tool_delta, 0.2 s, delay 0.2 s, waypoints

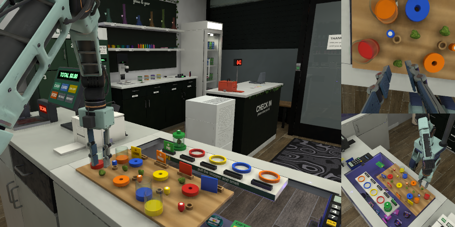R -240 349 725, 0 100 0, 95 0 -32, 35. Base. Camera 420, 0 25 97, 100 1 0

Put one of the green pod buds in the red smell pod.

R500500526 B500500500
